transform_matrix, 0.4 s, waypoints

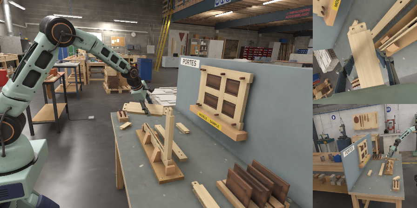R 622 295 223, 49 34 -81, -36 -77 -53, 74. Base. Camera 334 -673 564, 31 90 -30, 95 -31 4
matrix: 0.798 -0.356 0.486 0.622 -0.547 -0.767 0.336 0.295 0.253 -0.534 -0.807 0.223; gripper: 0.074
base: 0.000 0.000 0.000

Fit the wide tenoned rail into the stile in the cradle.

matrix: 0.536 -0.625 0.567 0.622 -0.843 -0.360 0.401 0.319 -0.047 -0.693 -0.719 0.242; gripper: 0.065
